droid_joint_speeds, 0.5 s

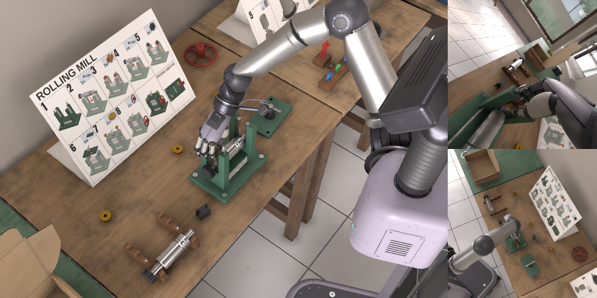R joints 148 24 0 108 30 -34 -104, 469 -155 149, 0 0 -100, 42 91 0, 15, tips 12 28 106, 18 56 107, 3 56 107, -11 70 102. Torso joints 732. Base. Camera 258 610 1241, 14 -57 -81, -97 -25 0

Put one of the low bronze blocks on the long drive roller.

[-0.14, 0.09, 0.06, 0.00, -0.01, 0.13, -0.09, 0.99, 0.000, 0.000, 0.000, 0.000, 0.000, 0.000, 0.000, 0.000, 0.000, 0.000, 0.000, 0.000, 0.000, 0.000, 0.000, 0.000]
